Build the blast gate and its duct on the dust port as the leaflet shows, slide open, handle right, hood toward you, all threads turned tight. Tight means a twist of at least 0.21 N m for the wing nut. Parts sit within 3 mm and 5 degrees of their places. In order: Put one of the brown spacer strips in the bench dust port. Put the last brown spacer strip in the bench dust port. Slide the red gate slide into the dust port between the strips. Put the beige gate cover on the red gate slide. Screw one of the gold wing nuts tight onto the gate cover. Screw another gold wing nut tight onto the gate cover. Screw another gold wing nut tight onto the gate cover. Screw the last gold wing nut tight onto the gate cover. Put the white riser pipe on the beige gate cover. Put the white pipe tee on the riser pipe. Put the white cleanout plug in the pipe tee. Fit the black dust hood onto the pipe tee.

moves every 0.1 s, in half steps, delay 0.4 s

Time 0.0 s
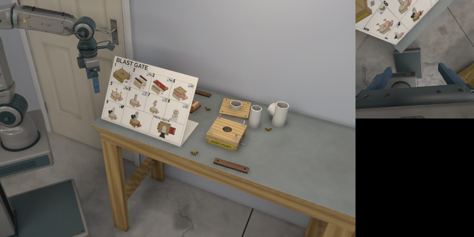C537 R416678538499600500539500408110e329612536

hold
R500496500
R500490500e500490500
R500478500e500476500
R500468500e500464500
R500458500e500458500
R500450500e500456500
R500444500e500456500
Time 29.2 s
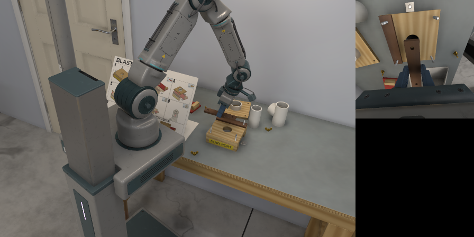C537 R548712534477596512454500411027e515581518

R502506494
R500500500
hold
R500502500
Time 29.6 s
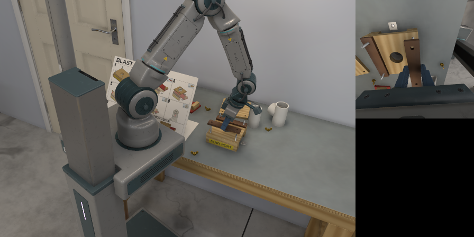C537 R550716519476596512454500411027e521583511

R499510502
R497518503
R499518504
R499516502
R500520500
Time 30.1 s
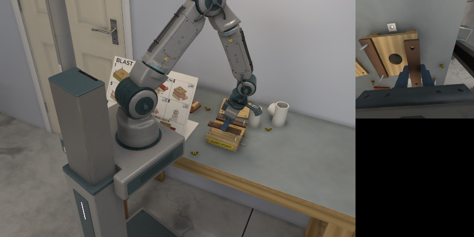C537 R550717519476596512454500411027e521583511

R500530500
R500534500
R500532500
R498518499
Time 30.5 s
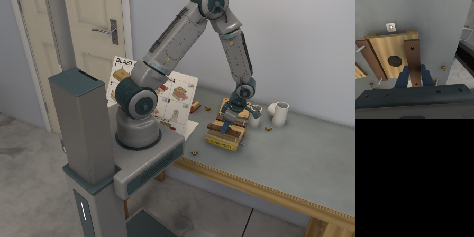C537 R550720520476596512454500411027e524585512

R500506500
hold
hold
R500500500500500500516
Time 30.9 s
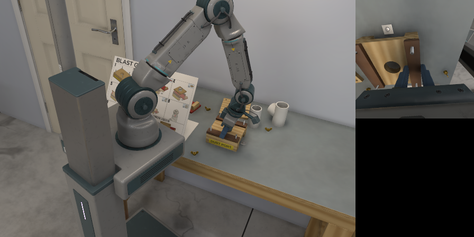C537 R550727520476596512454500411027e528590513

hold
hold
hold
hold
hold
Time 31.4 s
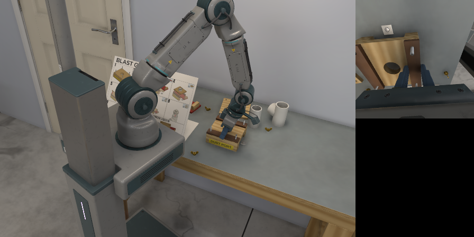C537 R550728520477596512454500411039e529590513

R500478500
R499456504
R493438523
R487436544500500500507
R488446572497502497500
R491464591495508492513
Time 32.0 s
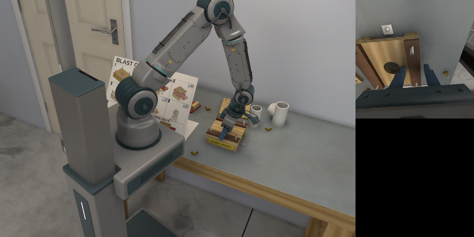C537 R550726520476596512454500411043e528589513

R497490604490512488500
R501514605487516482507
R489526603489516483500
R473526601492514486500
